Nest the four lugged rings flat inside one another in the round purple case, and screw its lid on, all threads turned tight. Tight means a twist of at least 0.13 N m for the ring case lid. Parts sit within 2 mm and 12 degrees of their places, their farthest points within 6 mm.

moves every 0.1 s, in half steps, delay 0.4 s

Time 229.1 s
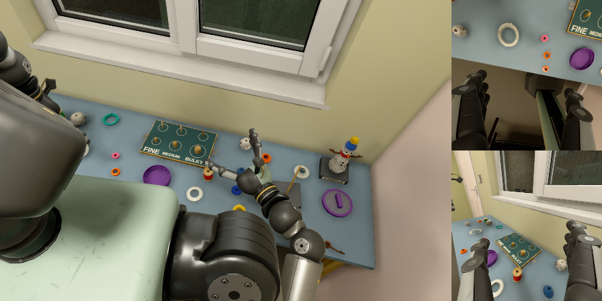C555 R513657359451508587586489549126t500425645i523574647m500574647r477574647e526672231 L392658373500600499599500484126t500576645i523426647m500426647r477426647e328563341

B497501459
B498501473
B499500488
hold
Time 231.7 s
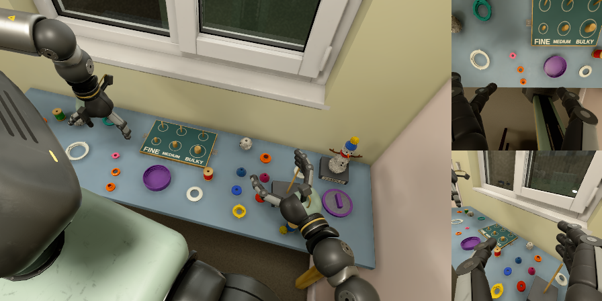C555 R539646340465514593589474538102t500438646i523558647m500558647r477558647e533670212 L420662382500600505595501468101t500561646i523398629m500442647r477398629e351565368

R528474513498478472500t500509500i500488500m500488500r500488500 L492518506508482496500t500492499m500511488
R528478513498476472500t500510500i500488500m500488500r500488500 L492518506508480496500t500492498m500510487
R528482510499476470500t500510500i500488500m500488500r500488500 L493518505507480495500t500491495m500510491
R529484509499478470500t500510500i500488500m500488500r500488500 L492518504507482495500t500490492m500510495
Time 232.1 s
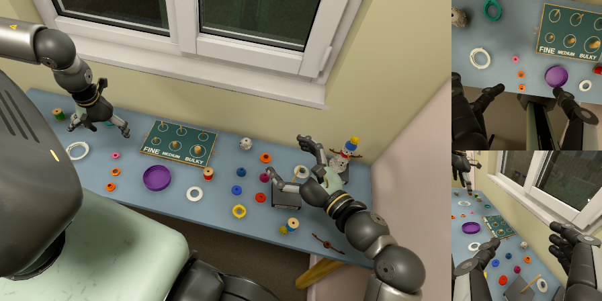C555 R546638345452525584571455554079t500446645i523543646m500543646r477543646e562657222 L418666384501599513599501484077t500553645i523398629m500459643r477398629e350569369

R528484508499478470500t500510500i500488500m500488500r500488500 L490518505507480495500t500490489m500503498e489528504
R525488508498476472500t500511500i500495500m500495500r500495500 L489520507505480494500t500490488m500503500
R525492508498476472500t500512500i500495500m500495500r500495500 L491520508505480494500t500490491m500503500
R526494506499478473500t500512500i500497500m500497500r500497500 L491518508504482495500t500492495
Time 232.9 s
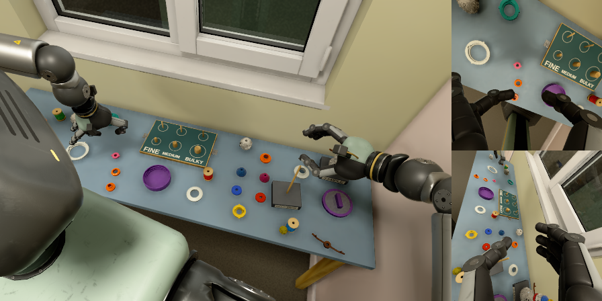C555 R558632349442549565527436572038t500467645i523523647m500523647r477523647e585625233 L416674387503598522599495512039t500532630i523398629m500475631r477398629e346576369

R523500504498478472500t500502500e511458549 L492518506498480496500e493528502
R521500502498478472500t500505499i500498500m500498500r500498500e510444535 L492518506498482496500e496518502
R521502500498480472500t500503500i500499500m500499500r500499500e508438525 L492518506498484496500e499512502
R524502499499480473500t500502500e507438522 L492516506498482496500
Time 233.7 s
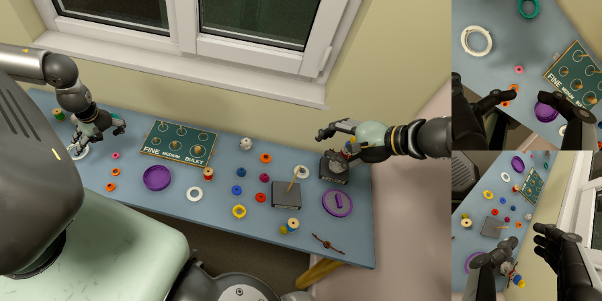C555 R571634350450574545472437573025t500477645i523520646m500520646r477520646e591602251 L412684391502598522590488542032t500526629i523398629m500477630r477398629e344585370

R527512496498478472500e495456522 L494518508493480496500
R527512496498478472500e495464522 L493520505494480498500
R528512495497478469500e494468519 L493518505493482499500
R526514494497478469500e494474519 L495518506491482498500
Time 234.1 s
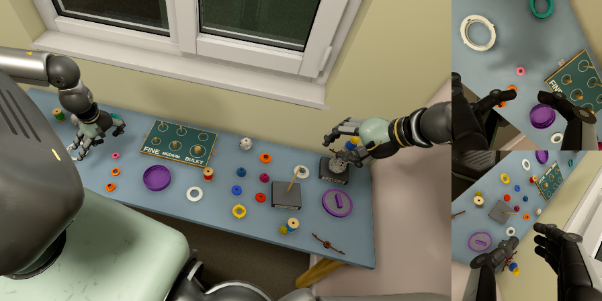C555 R576636350458583537451445568025t500477645i523520647m500520647r477520647e591593254 L411688392502598518584488554032t500526629i523398629m500477630r477398629e343588370

R525514495499476470500e494478516 L496520505491480498500e505518507
R525514495498478472500e494478513 L495518503491482498500e505522507
R525516495498478472500e494476510 L495518503490482499500e508516509
R525516495498478472500e494478508 L496520505492482501500e512508513
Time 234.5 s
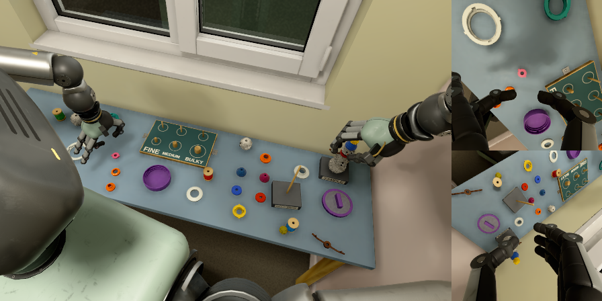C555 R583640349472591529430459558025t500478645i523520647m500520647r477520647e590584257 L410692394501599513575491566032t500526629i523398629m500477630r477398629e344589371

R527518496499478470500e495480506 L499520502493482499500
R526518494499478470500e495480503 L500516500493484499500
R526516494499478470500e496484502 L498510499494488500500
R525518492499476470500e497492500 L498506499497492500500
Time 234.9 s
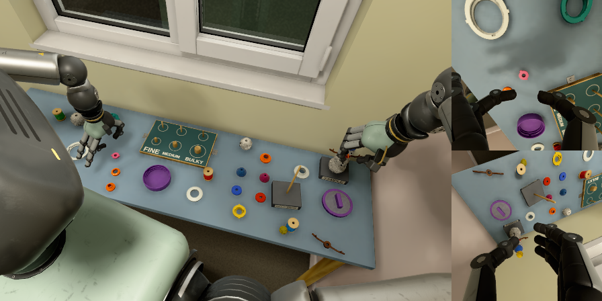C555 R590644349489596524412479543025t500478645i523520647m500520647r477520647e589578259 L409697395500600505563496578032t500526629i523398629m500477630r477398629e346593372

R525518492499476473500 L498504499497496500500
R526518494499478473500
R525518495499480473500
R521516494499482476500
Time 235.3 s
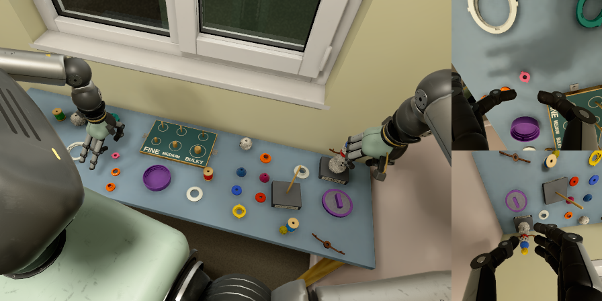C555 R595648348505597523404498529025t500478645i523520647m500520647r477520647e588575259 L409700395500600501556499583032t500526629i523398629m500477630r477398629e347594374

R514512496500486482500
R508506496500490487500
R505504497499494492500
hold
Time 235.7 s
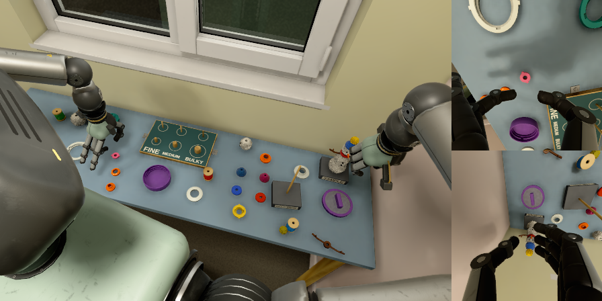C555 R602653347522595524403519511025t500478645i523520647m500520647r477520647e588577257 L409701395500600500555500584032t500526629i523398629m500477630r477398629e348594374

hold
hold
hold
hold
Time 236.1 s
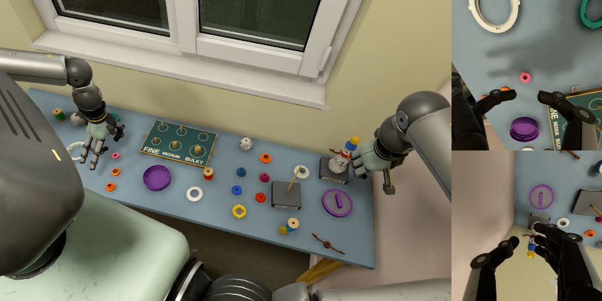C555 R604654347527593525404526506025t500478645i523520647m500520647r477520647e588577257 L409701395500600500555500584032t500526629i523398629m500477630r477398629e348594374

R498496496
L500496497
R498498496
L498498499
hold
L498500499
L497508497
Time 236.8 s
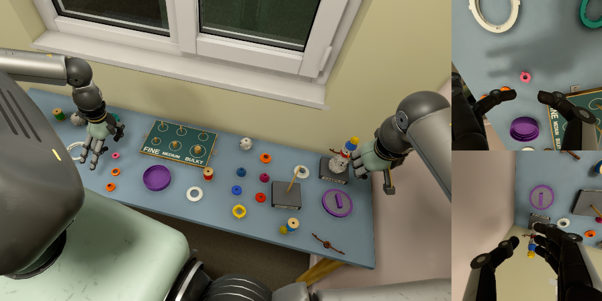C555 R603654346527593525404526506025t500478645i523520647m500520647r477520647e588577257 L409700395500600500555500584032t500526629i523398629m500477630r477398629e348594374

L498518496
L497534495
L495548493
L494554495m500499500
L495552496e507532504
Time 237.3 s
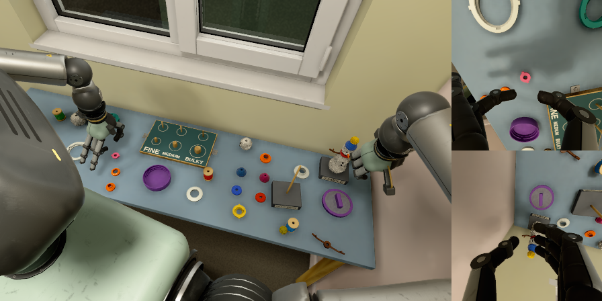C555 R603654346527593525404526506025t500478645i523520647m500520647r477520647e588577257 L409702395500600500555500584032t500526629i523398629m500477630r477398629e348595374

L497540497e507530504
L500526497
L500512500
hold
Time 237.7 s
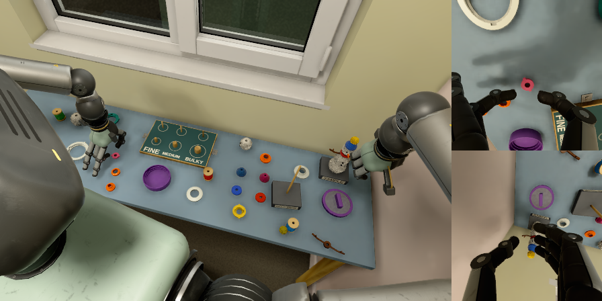C555 R603654346527593525404526506025t500478645i523520647m500520647r477520647e588577257 L408711394500600500555500584032t500526629i523398629m500477630r477398629e349599375

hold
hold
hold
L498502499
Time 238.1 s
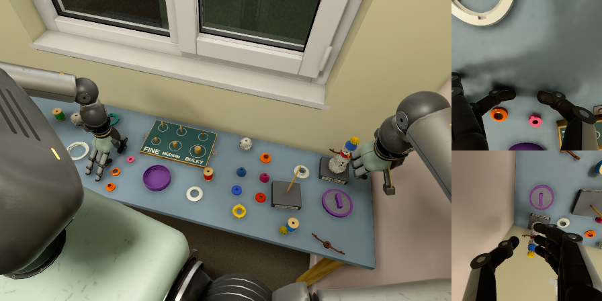C555 R603654346527593525404526506025t500478645i523520647m500520647r477520647e588577257 L408717394500600500555500584032t500525629i523398629m500476630r477398629e350603376

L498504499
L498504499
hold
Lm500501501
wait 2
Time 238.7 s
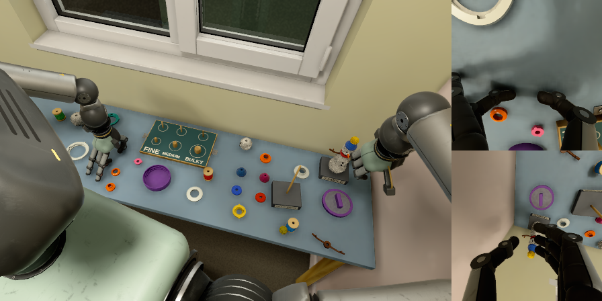C555 R604654346527593525404526506025t500478645i523520647m500520647r477520647e588577257 L408718394500600500555500584032t500525629i523398629m500476630r477398629e350603376

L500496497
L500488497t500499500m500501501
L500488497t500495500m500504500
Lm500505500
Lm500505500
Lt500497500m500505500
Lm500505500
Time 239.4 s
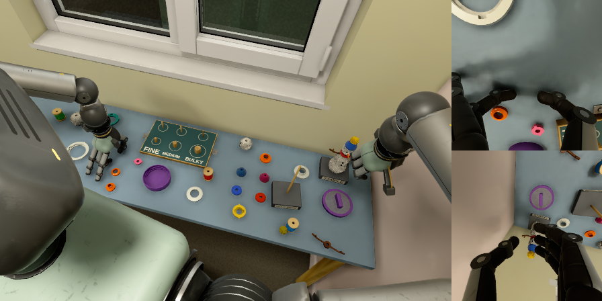C555 R603654346527593525404526506025t500478645i523520647m500520647r477520647e588577257 L408716394500600500555500584031t500525629i523398629m500477631r477398629e350603375

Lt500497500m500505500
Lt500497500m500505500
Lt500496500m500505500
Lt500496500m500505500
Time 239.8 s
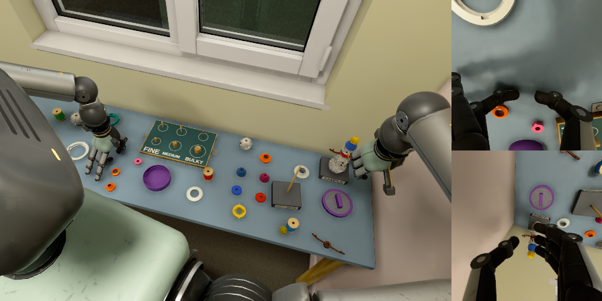C555 R603654346527593525404526506025t500478645i523520647m500520647r477520647e588577257 L408716394500600500555500584021t500521629i523398629m500482631r477398629e350602375

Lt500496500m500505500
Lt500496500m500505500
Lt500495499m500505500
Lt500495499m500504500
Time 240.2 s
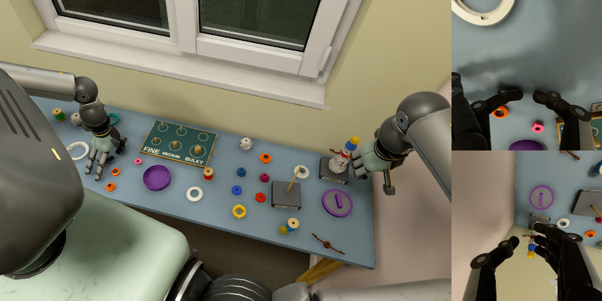C555 R603654346527593525404526506025t500478645i523520647m500520647r477520647e588577257 L408716394500600500555500584012t500518629i523398629m500488631r477398629e350602375

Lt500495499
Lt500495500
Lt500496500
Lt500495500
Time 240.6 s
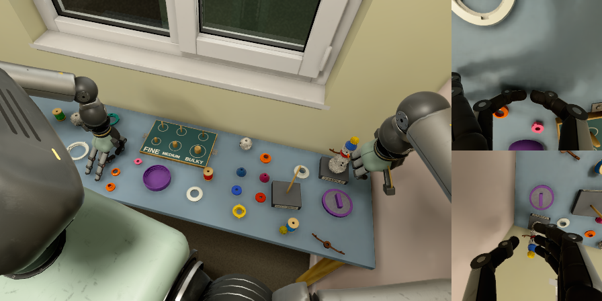C555 R603654346527593525404526506025t500478645i523520647m500520647r477520647e588577257 L408716394500600500555500584002t500513629i523398629m500494631r477398629e350602375

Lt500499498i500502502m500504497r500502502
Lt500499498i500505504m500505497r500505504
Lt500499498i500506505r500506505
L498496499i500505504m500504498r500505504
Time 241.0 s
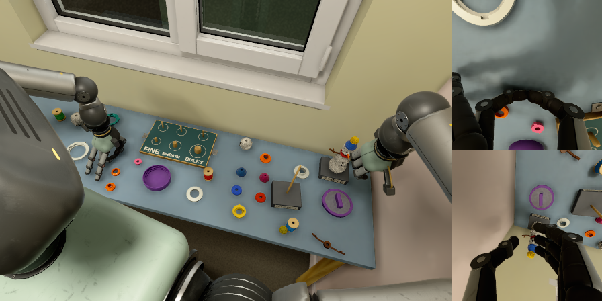C555 R603654346527593525404526506025t500478645i523520647m500520647r477520647e588577257 L408716394500600500555500584000t500508630i523398629m500494632r477398629e350602375

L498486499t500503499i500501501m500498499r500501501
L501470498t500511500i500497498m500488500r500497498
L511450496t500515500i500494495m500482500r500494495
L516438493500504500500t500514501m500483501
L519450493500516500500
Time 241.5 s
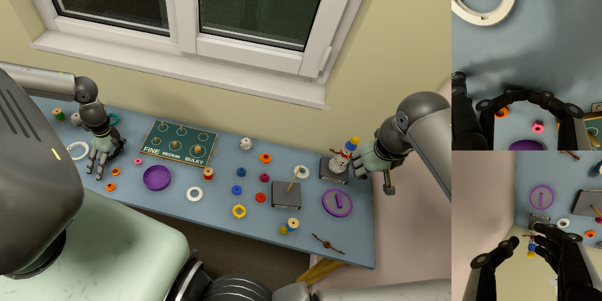C555 R603654346527593525404526506025t500478645i523520647m500520647r477520647e588577257 L408716394500600500555500584000t500509629i523403633m500495631r477403633e350602375

L519470493502528501500t500505500i500498498m500495500r500498498
L521484494502534501500
L521488494501534498500
L522490493501534498500
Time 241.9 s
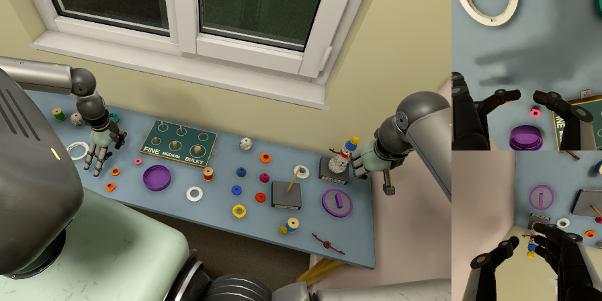C555 R603654346527593525404526506025t500478645i523520647m500520647r477520647e588577257 L410706393500600500556500583023t500521629i523399631m500481631r477399631e348599374

L521492491500536500500e521492512
L522496493502536501500e524486515
L522498493502536501500
L521498491500536500500
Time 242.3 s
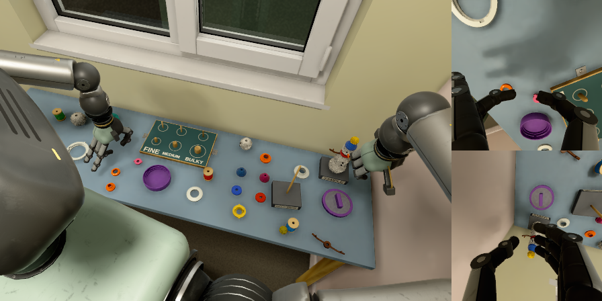C555 R604654346527593525404526506025t500478645i523520647m500520647r477520647e588577257 L415701392501600501575499566032t500526629i523399631m500476631r477399631e351597376

L521498494500536500500
L522500493500534500500
L522500493500534500500
L521500491499536502500
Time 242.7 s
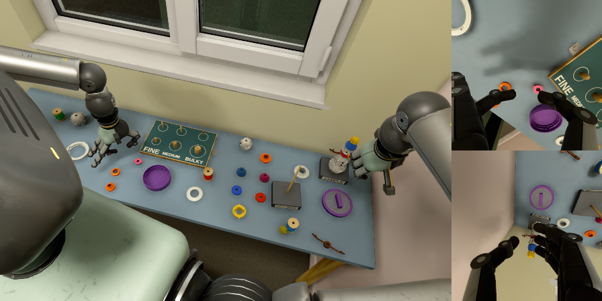C555 R604654346527593525404526506025t500478645i523520647m500520647r477520647e588577257 L420701391500600502589499545033t500526629i523399631m500476631r477399631e355595379

L519500493499536502500
L518500494500530500500
L515500494498524499500
L510498495498518499500
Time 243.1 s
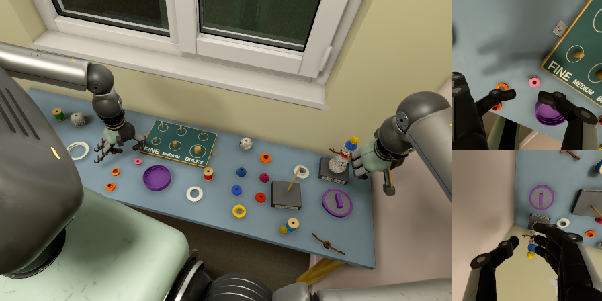C555 R603654346527593525404526506025t500478645i523520647m500520647r477520647e588577257 L425701389500600501598499520033t500526629i523399631m500476631r477399631e360595381

L505498497500514500500
L503498497500526500500
L498500499500544500500e509492502
L498500499500570500500
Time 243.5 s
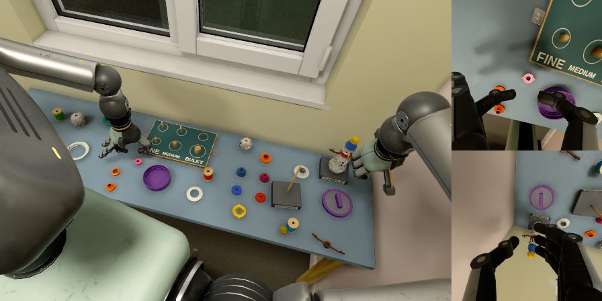C555 R604654346527593525404526506025t500478645i523520647m500520647r477520647e588577257 L429701388500600500600500495033t500526629i523399631m500476631r477399631e365594383

L498498499502590501500
L498498499502598501500
L498498499500598500500e509486502
L498498499500580500500
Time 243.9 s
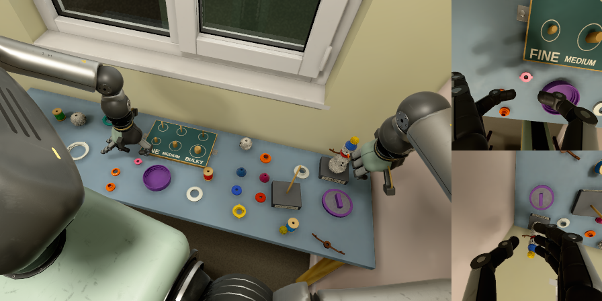C555 R604654346527593525404526506025t500478645i523520647m500520647r477520647e588577256 L430701388500600500597500475033t500526629i523399631m500476631r477399631e366594383

L498498499500558500500
L498500499500530500500
hold
hold
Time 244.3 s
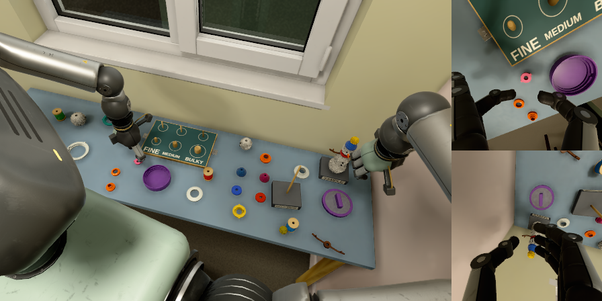C555 R604654346527593525404526506025t500478645i523520647m500520647r477520647e588577256 L430701388500600500558500418033t500526629i523399631m500476631r477399631e367591384

L498498499
hold
hold
L498508499
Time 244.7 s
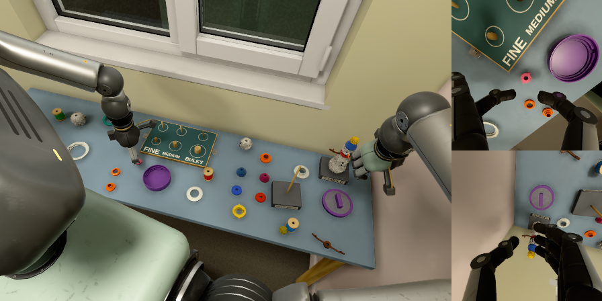C555 R604654346527593525404526506025t500478645i523520647m500520647r477520647e588577256 L430701388500600500534500406033t500526629i523399631m500476631r477399631e367590384

L497518500
L496534502500496500500
L496546502
L496550502501496498500
L497544500501496498500
L498532499
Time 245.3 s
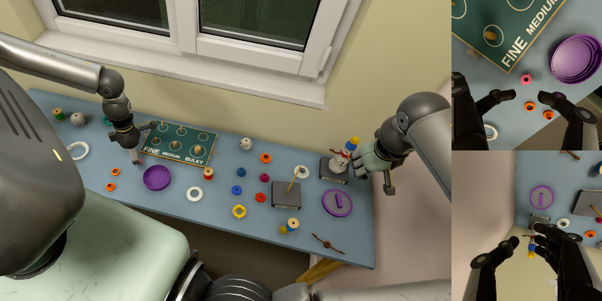C555 R604654346527593525404526506025t500478645i523520647m500520647r477520647e588577256 L430705388500600500535500406033t500526629i523399631m500476631r477399631e368593384

L498520499
L498508499
hold
hold
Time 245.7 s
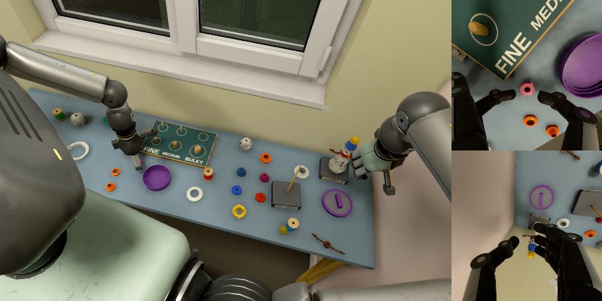C555 R604654346527593525404526506025t500478645i523520647m500520647r477520647e588577256 L429714389500600500537500407033t500526629i523399631m500476631r477399631e370597385

Lt500497500i500498498m500502500r500498498
Lt500493500m500505500
Lt500494500m500505500
Lm500505500
Lm500505500
L498500499t500498500m500505500
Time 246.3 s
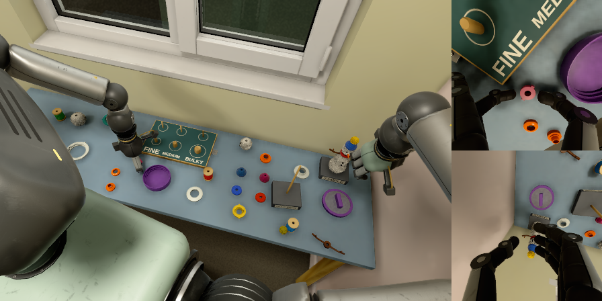C555 R604654346527593525404526506025t500478645i523520647m500520647r477520647e588577256 L429716389500600500537500407031t500525629i523400631m500477631r477400631e370599385

Lt500501500m500502500
Lt500501499i500499499m500503498r500499499
Li500501501r500501501
Lt500498499i500502502m500504498r500502502
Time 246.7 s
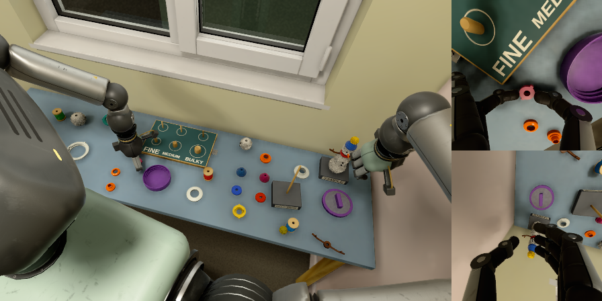C555 R604654346527593525404526506025t500478645i523520647m500520647r477520647e588577256 L429716389500600500537500407020t500520629i523400632m500483631r477400632e370599385

Li500502502m500503499r500502502
hold
Li500502501r500502501
L498496499
L498486499
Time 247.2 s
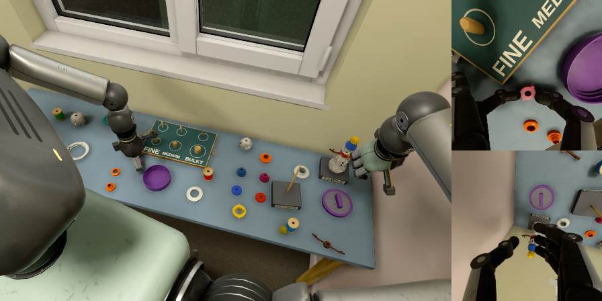C555 R604654346527593525404526506025t500478645i523520647m500520647r477520647e588577256 L429716389500600500537500407020t500521628i523401633m500484630r477402633e370599385

Re500500506 L498472499e498480499
L500448497
L500430497501498498500
L505424494504488493500
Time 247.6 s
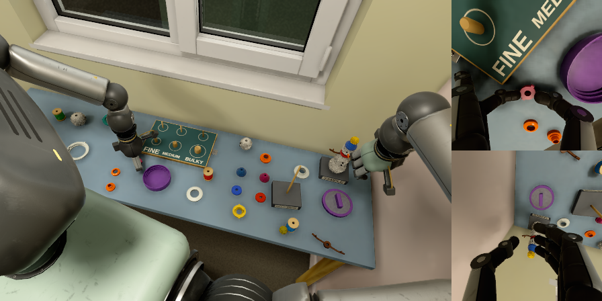C555 R604654346527593525404526506025t500478645i523520647m500520647r477520647e588577256 L429716389500600500537500407019t500520629i523407637m500484630r477407637e370598385

L513426488508478488500
L527438481510472485500
L541450477510470482500
L550466472508470481500
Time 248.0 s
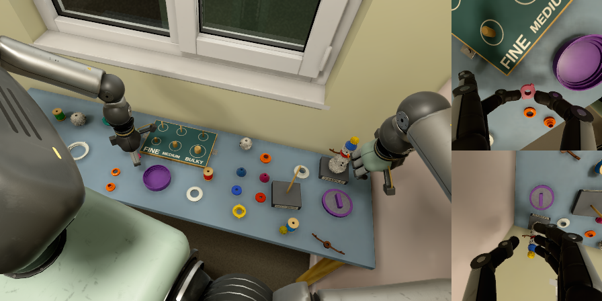C555 R604654346527593525404526506025t500478645i523520647m500520647r477520647e589577256 L429706389501600501538501407019t500520629i523408638m500484630r477408638e367593384

L556478468507470482500e528494510
R498498499 L558486465506472481500e538496514
L560488467504472480500
L561490465503470481500
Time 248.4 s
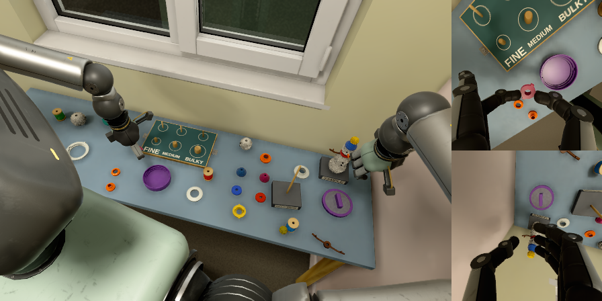C555 R603654346527593525404526506025t500478645i523520647m500520647r477520647e589577256 L435692385511599509555501417019t500520629i523408638m500484630r477408638e361588381

L561490465501468483500
L562492464500468482500
L564492462497468482500
L566494462494468485500e589496513
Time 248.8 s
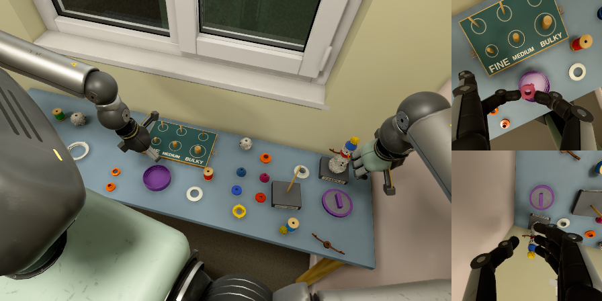C555 R604654346527593525404526506025t500478645i523520647m500520647r477520647e589578257 L450688378523596518574495433019t500520629i523408638m500484630r477408638e371588385

L568496460493468486500
L568496463492468488500
L568498463489468491500
L568500463488468492500
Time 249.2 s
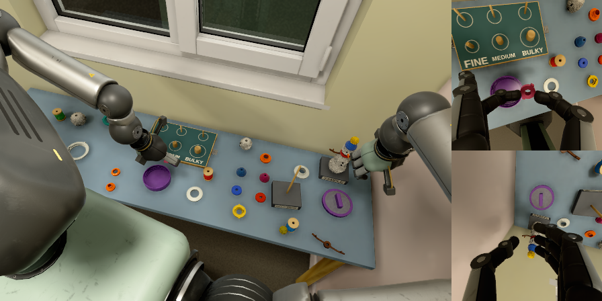C555 R604654346527593525404526506025t500478645i523520647m500520647r477520647e588578257 L463687371529593523585486450019t500520629i523408638m500484630r477408638e383589388

L566500462487468494500
L565502463484468497500
L565504463484468500500
L564506465483468501500
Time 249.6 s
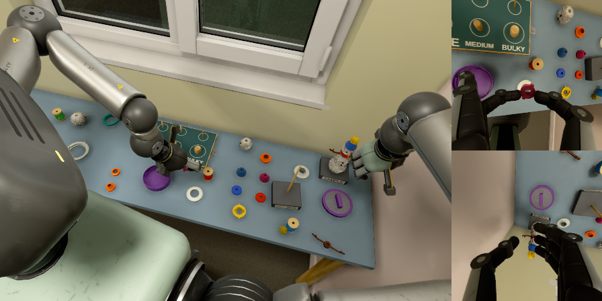C555 R604654346527593525404526506025t500478645i523520647m500520647r477520647e588578257 L478686363531592525593476473019t500520629i523408638m500484630r477408638e405589388

L563508466483468504500e577508471
L561506468482470506500e574486466
L561508468484470507500e571488463
L560510470484470510500
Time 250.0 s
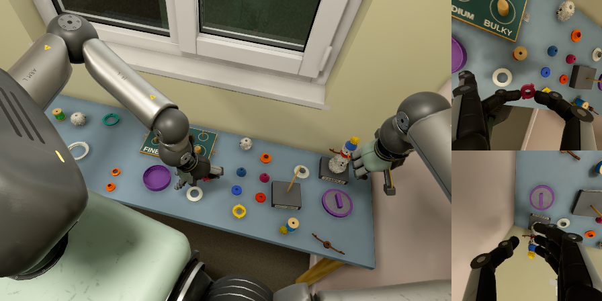C555 R604654346527593525404526506025t500478645i523520647m500520647r477520647e588578257 L495687354526594521596473503019t500520629i523408638m500484630r477408638e428592383

L557516470484470510500
L552530473484472510500
L543542477484472513500
L527546486488476511500
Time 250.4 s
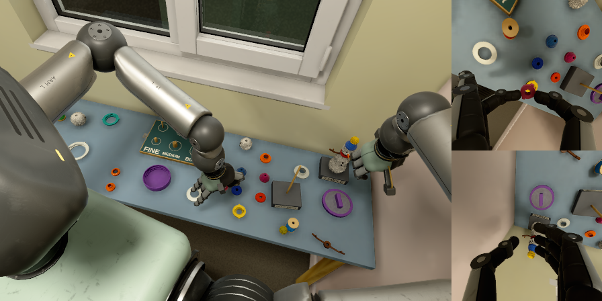C555 R604654346527593525404526506025t500478645i523520647m500520647r477520647e589577257 L509690348517598514594480529019t500520629i523408638m500484630r477408638e444591375

L514546493491480508500
L503534500495486506500
L498522499496488505500
L497510500499476502500
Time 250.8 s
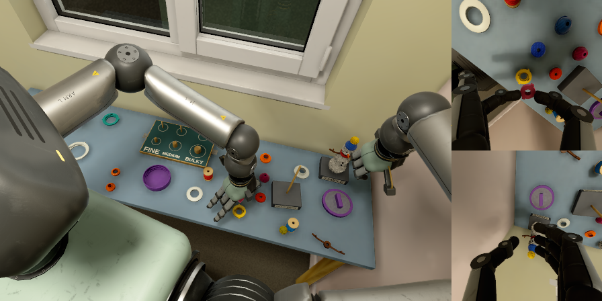C555 R604654346527593525404526506025t500478645i523520647m500520647r477520647e588577257 L519696342506600505587492548019t500520629i523408638m500484630r477408638e453597369

L496502499498460499500
L497498500498436499500e500496500
L498498499500418500500
L498498499500410500500e507498495
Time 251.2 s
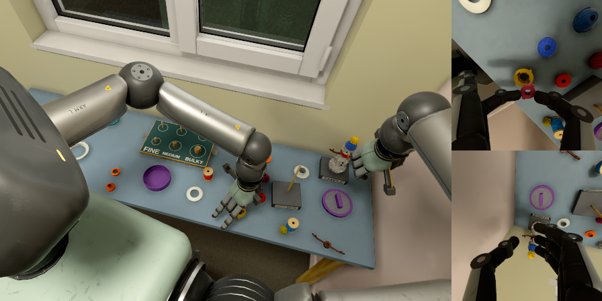C555 R604654346527593525404526506025t500478645i523520647m500520647r477520647e588577257 L521704342500600501581499559019t500520629i523408638m500484630r477408638e457604365

L497498497500408500500e503500497
L497496500500408500500e503496497
L497498500498412499500e504494498
L497498500500426500500e500494497
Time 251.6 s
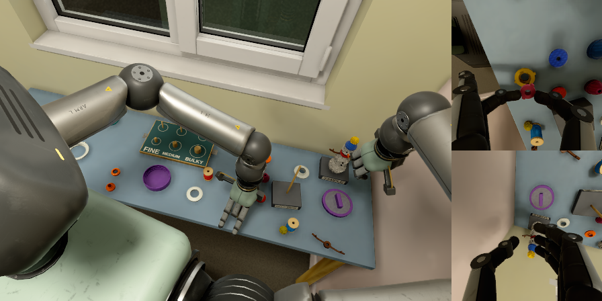C555 R604654346527593525404526506025t500478645i523520647m500520647r477520647e589577257 L521704342500600500547500588019t500520629i523408638m500484630r477408638e457605365

L496500499500446500500
L497498497500472500500
hold
hold
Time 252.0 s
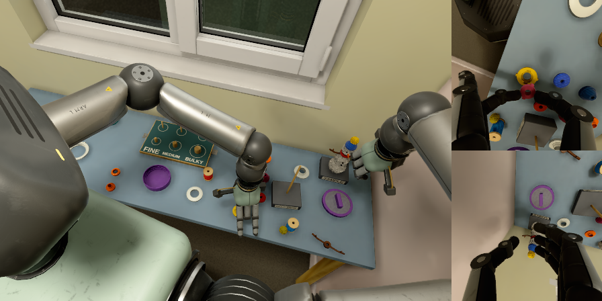C555 R604654346527593525404526506025t500478645i523520647m500520647r477520647e589577257 L521704342500600500480500598019t500520629i523408638m500484630r477408638e457604365

L498498499500500500500
hold
hold
hold
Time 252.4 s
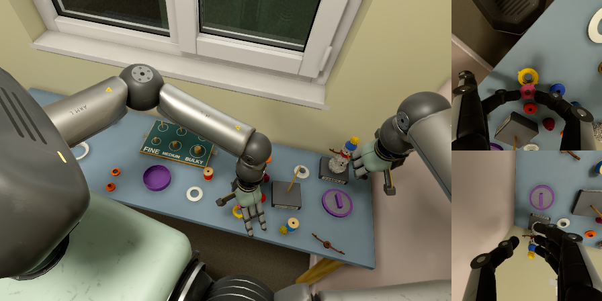C555 R604654346527593525404526506025t500478645i523520647m500520647r477520647e588578257 L521704342500600500457500590019t500520629i523408638m500484630r477408638e457605365

Lt500497499i500496497m500502500r500496497
hold
L494498500
hold
L497498500
hold
